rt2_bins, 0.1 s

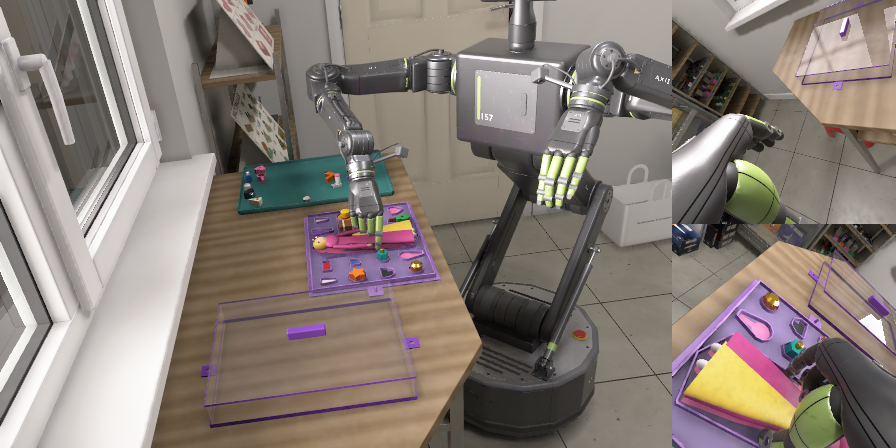R 486 -122 23, 0 0 -100, 71 71 0, 39, tips 16 10 124, 15 84 125, 6 44 65, -10 42 58, -22 41 52. L 454 289 241, 0 0 -100, -100 0 0, 96, tips 15 12 123, 21 -106 124, 4 -106 125, -13 -107 122, -28 -104 102. Base. Camera 1428 668 762, -62 -61 -49, -65 75 -11

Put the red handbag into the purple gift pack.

0 128 128 129 128 128 128 140 128 128 128 128 127 128 128 128 130 128 128 128 128 128 129 128 128 128 128 128 128 0 128 128 128 128 128 128 128 128 128 128 128 128 128 128 128 128 128 128
